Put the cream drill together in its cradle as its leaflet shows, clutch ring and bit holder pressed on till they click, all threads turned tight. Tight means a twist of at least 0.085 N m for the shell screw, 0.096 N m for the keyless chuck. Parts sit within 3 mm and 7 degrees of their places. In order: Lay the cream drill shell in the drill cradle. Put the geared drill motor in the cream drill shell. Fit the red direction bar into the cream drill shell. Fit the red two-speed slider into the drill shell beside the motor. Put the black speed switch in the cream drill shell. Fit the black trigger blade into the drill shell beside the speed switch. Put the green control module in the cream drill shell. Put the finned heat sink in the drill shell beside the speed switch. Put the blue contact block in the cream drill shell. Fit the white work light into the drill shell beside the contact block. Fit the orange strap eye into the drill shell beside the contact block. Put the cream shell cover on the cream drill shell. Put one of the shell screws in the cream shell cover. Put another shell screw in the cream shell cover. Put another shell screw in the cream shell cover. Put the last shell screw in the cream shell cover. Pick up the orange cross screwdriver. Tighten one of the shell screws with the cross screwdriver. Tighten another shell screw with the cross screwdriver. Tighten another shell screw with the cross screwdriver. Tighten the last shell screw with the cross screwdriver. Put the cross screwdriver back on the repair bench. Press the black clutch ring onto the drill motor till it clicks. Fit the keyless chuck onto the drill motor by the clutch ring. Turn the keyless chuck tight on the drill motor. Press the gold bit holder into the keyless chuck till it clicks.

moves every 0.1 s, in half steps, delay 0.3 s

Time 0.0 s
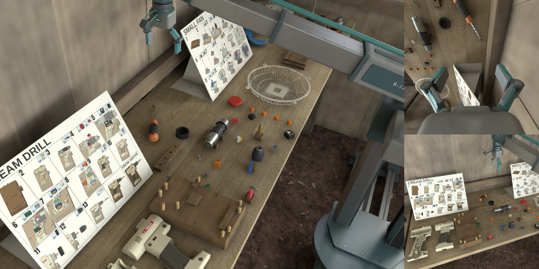C542 R478665533500600500411500546096e501614526

hold
B505500500
B518500500
B532500500
B539500500
B533500500
B518500500
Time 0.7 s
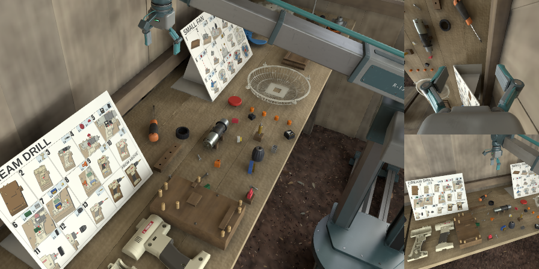C542 R476665530500600500411500546096e500614524

hold
hold
hold
hold
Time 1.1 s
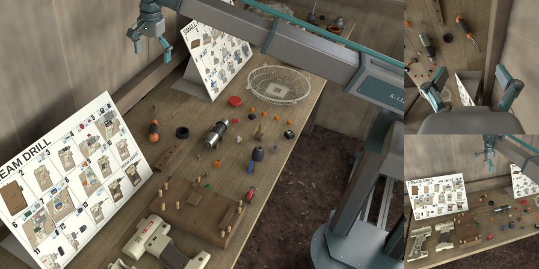C542 R470665518500600500411500546096e494614512

hold
hold
R500502488500498500500
R499506471500494500500
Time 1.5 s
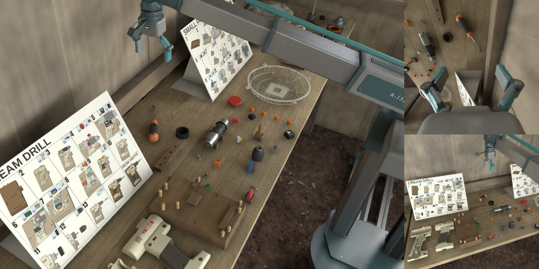C542 R471665519500600500411500546096e494614513

R500516433500486500500
R500524394500478500500
R500532362500470500500
R501534345500466500500
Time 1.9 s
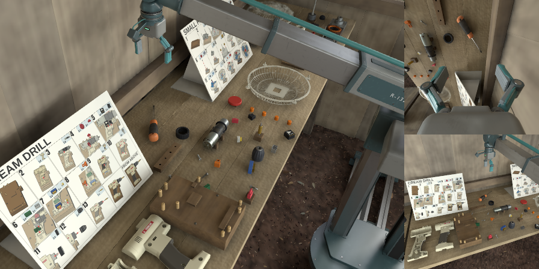C542 R471666517500600500411500545096e494615512

R502536340500466500500
R500536337500466500500
R500536337500466500500
R500538337500464500500
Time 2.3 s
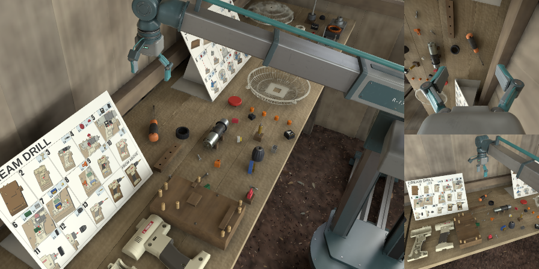C542 R471671496500600500405500530096e495619494

R500536337498464500500
R500536337498464500500
R501536335498466500500
R501538335500466500500
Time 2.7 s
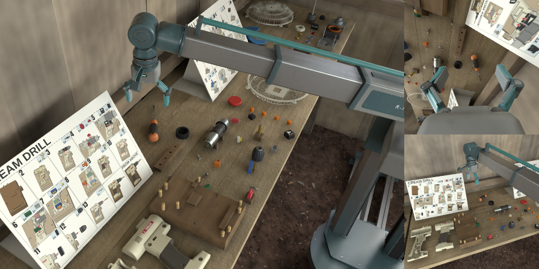C542 R471677470500600501401500511096e495624471

R501538335500466500500
R500536337500466500500
R500536337498464500500
R500536337498464500500
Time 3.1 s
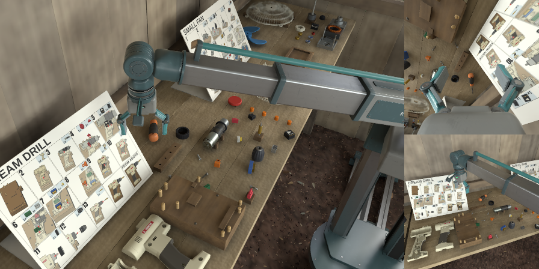C542 R471682447500600500400500494096e495629448

R501538335498464502500
R501536335500466502500
R503536336500466500500
R500536337500466500500
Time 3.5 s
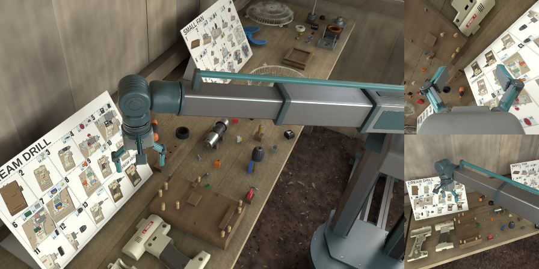C542 R471687420500600500403501475096e495634424

R500538337498466500500
R500538337498466500500
R502536338498464500500
R500536337500464500500
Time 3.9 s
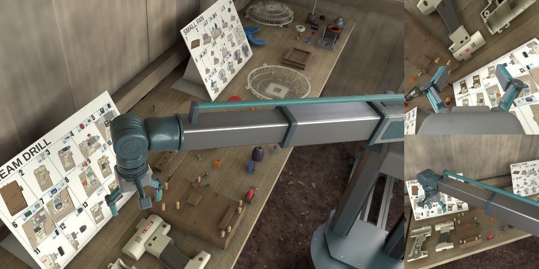C542 R471693394500600501410500456096e495639401

R501542342500466500500
R500546351500470500500
R502546384498476500500
R500538423498484500500
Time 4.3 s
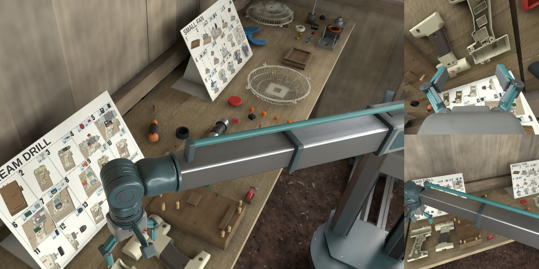C542 R471700365500600500422500438096e494645377

R502526460
hold
hold
hold
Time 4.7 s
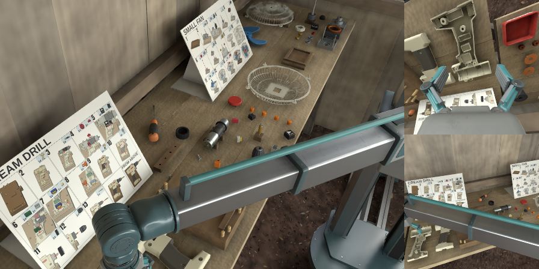C542 R471707346500600500431501428096e493651359

R500500500
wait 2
R508506501
R518516503500500502478
R532536504
R540552505
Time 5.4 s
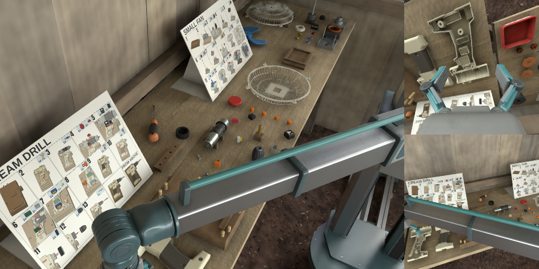C542 R471708345500600500431500428096e493653357

R532564504
R520566504
R508562501
R502554500
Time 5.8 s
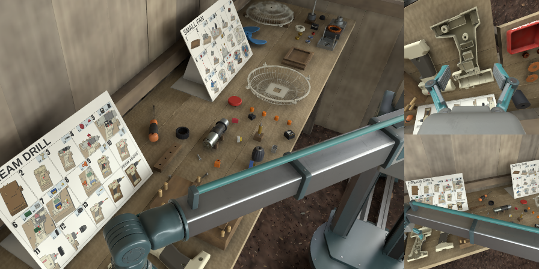C542 R476714346500600500431499428082e497657358

R500542500
R500528500
R500514500
hold
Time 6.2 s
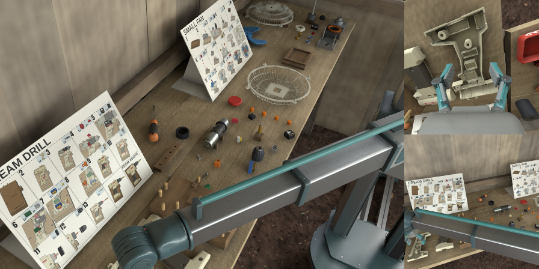C542 R478724346500600500431500428074e500665358

hold
R500500500500500500460
R500500500500500500460
R500500500500500500460
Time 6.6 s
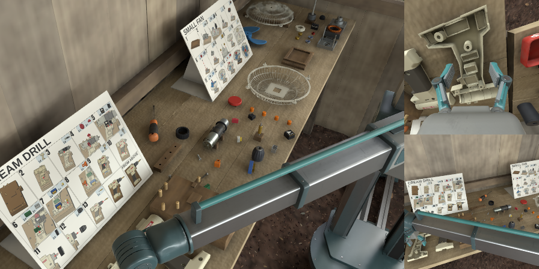C542 R478726346500600500431500428074e500669358

R500500500500500500460
R500500500500500500460
R500500500500500500490
R500500500500500500490
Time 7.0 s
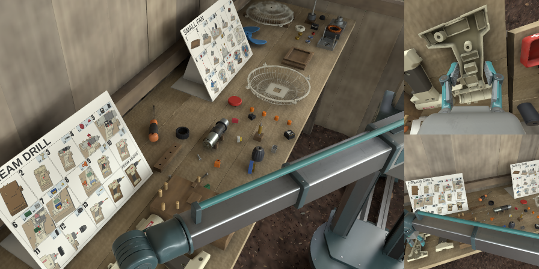C542 R478726346500600500431500428049e500669358

R500500500500500500490
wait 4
R500492500
R500482500
R500460500
R503440507
R514428525
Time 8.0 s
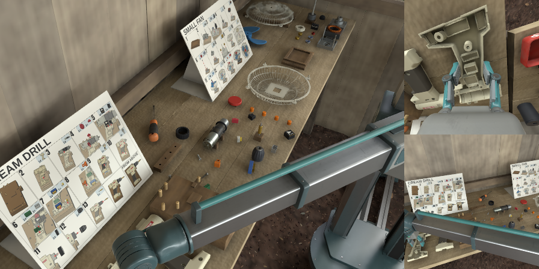C542 R478726346500600500431500428048e500669358

R527430552
R543442583
R559456609
R568468627
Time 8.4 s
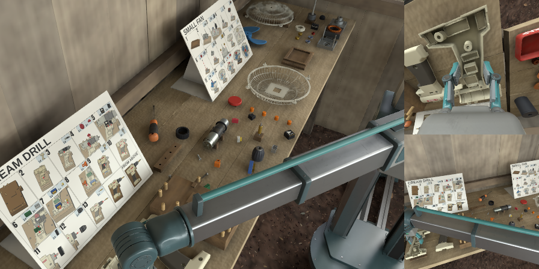C542 R478718347500600500431500428048e500662359

R571472631
R569474629
R563476618
R548482590
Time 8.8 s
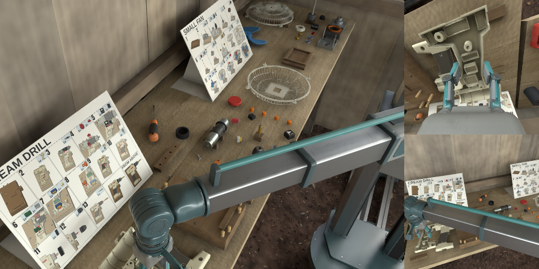C542 R485711360500600500431499428048e509655373

R532488559
R517494530
hold
R501498504
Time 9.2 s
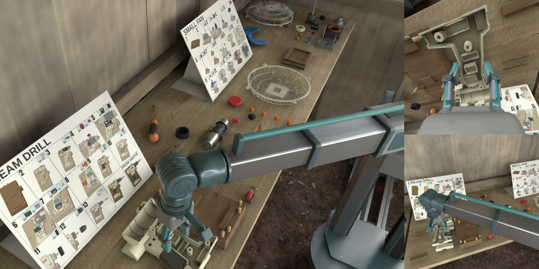C542 R496706382499600499431499428048e520651391

hold
hold
hold
hold
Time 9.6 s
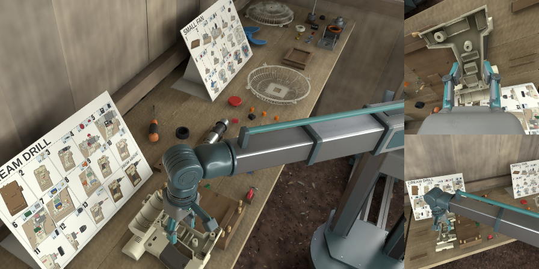C542 R499706385500600500431500428048e522651395

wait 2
R506500511
R514500525
R531500561
R549498595
R562498622502500500500
R569500631
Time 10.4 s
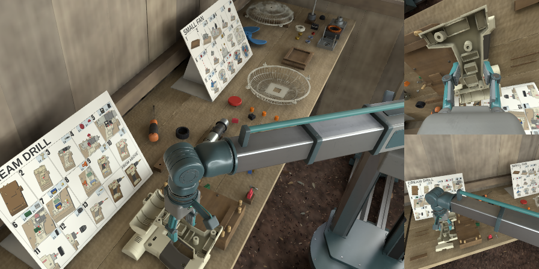C542 R500706388500600500431500428048e523651396

R558504611
R543510583
R524518547
R510524522
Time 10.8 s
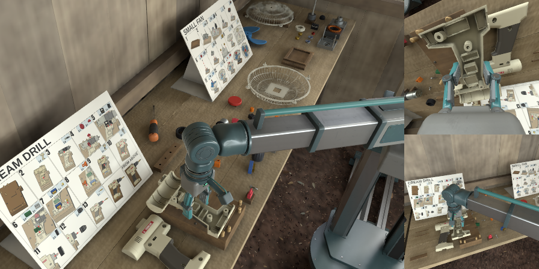C542 R508706403499600500431499428048e532651411

R503528507
R502530502
R500530500
R500530500
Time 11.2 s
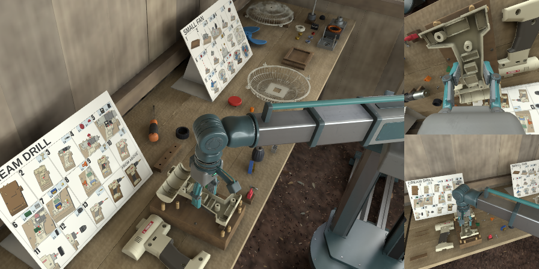C542 R513709414500600500431500428048e538653420

R500522500
R500514500
hold
hold
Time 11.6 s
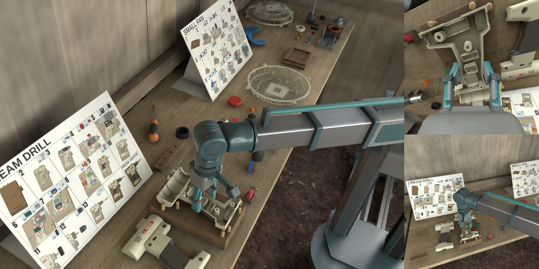C542 R513714414500600501431500428048e538657420

hold
hold
R500502500500500500518
hold
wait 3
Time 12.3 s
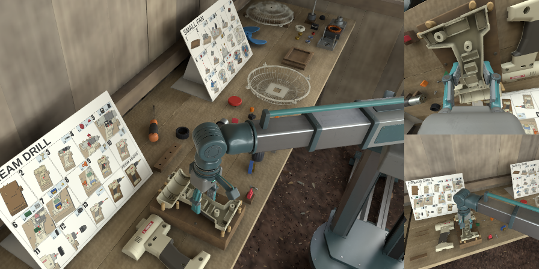C542 R513715414500600500431500428048e538659420

hold
R500498500
R500492500
R500482500
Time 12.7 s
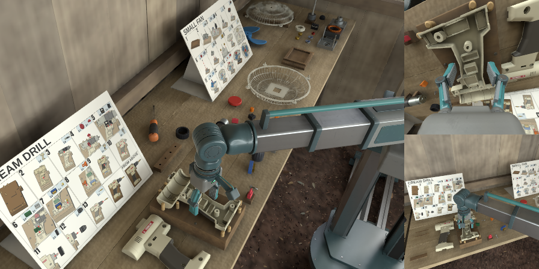C542 R513715414500600500431500428066e538659420

R500466500
R500454502500502500488
R495456513500514500500
R490466531500530500500
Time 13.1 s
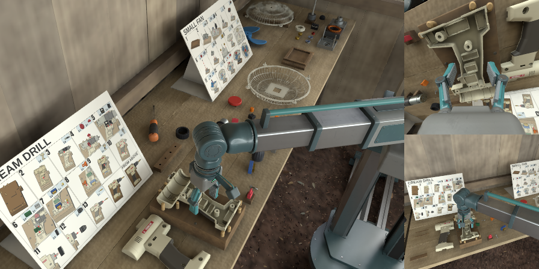C542 R513713414500600500431500428066e538658420

R481472556500554500500
R473472576500576500500
R468470592500592500500
R467470600500598500500
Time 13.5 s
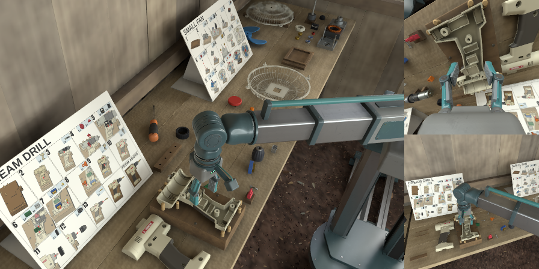C542 R512707417500600500425500434054e537652422

R465470601500600500500
R465468599500600500500
R465468597500598500500
R468470592500592500500
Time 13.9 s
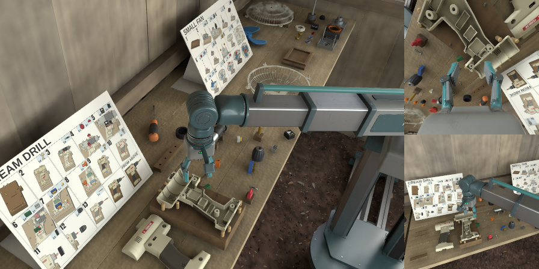C542 R508702431500600500403500478054e533648433

R476478571500572498500
R485486548500550498500
R491492525500528500500
hold
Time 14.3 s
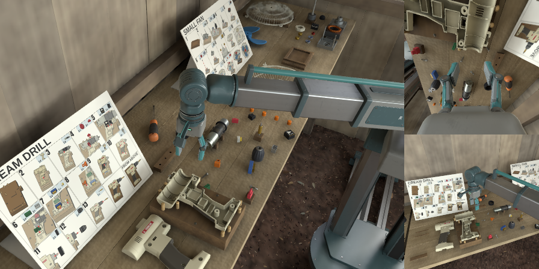C542 R503698445500600500403500525054e528644447

hold
hold
hold
B496500500
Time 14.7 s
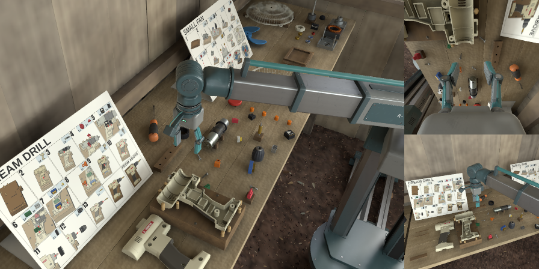C542 R501696451500600500411500546054e525642452

B486500500
B472500500
B458500500
B447500500
B439500500
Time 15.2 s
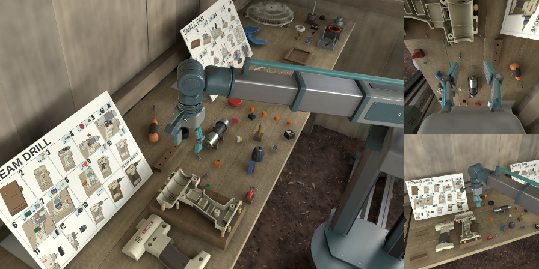C542 R502696454500600500411500546054e526642454

B436500500
B437500500
R500500500 B442500500
B450500500
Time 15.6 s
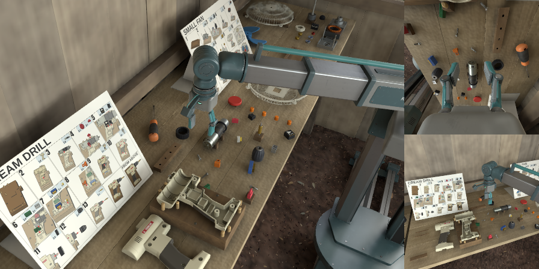C542 R511696471500600500411500546054e536642472

B462500500
B476500500
hold
hold
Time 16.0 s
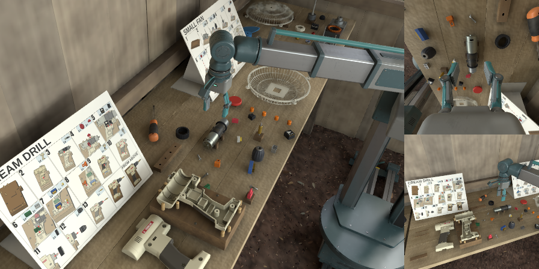C542 R523696495500600500411500546054e547642493

hold
hold
hold
hold
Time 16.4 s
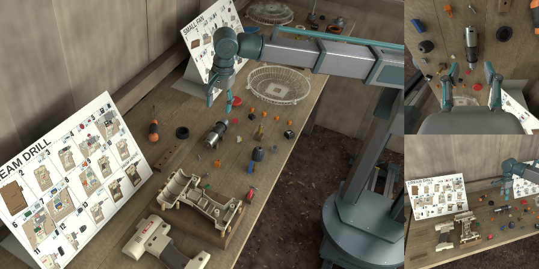C542 R525696497500600500411500546054e550642499

R500502500
R500514500
R500534502
R500570502
R499598504
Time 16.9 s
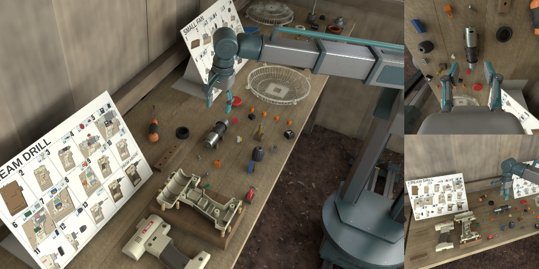C542 R525696498500600500411500546054e550642499

R502608502
R502600502
R500584500
R500568500
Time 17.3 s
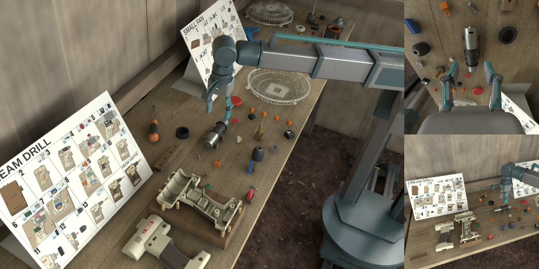C542 R525704498500600500411500546054e550650499

R500550500
R500530500
R500516500
hold
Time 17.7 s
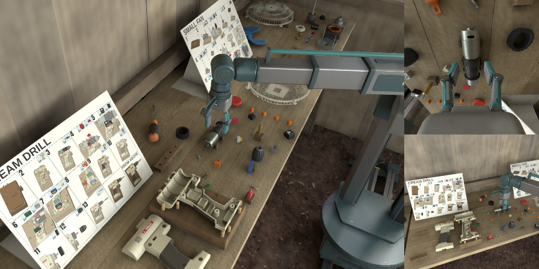C542 R525719498500600500411500546054e550663499

hold
R500500500500500500460
R500500500500500500460
R500500500500500500460
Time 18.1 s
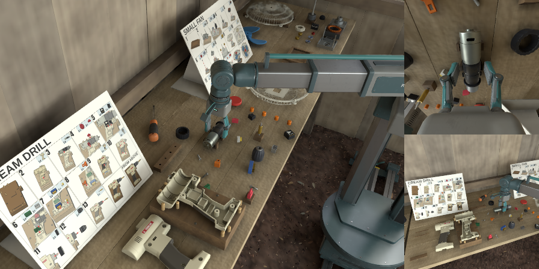C542 R525723498500600500411500546054e550666499

R500500500500500500460
R500500500500500500460
hold
hold
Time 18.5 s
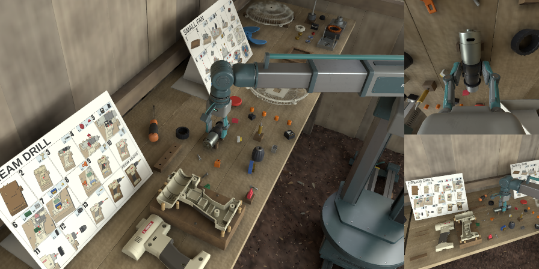C542 R525723498500600500411500546040e550666499

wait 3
R500492500
R500480500
R500454500
R497428493
R487416471
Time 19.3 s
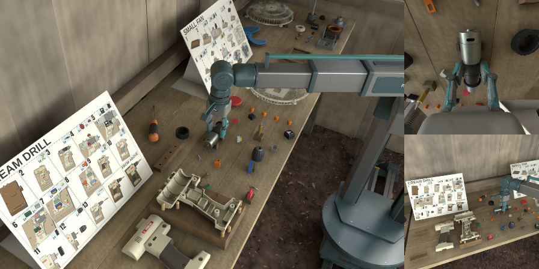C542 R525723498500600500411500546038e550666499

R474420442
R459440405
R448458378
R439472362
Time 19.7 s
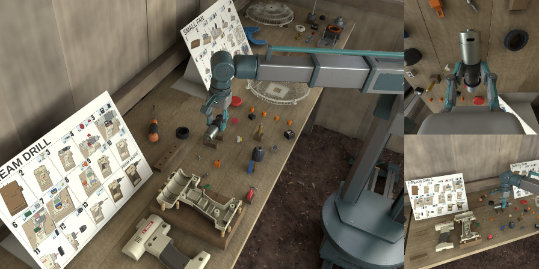C542 R524715497500600500411500546038e550659498

R436476356
R434476351
R436476352
R436478352
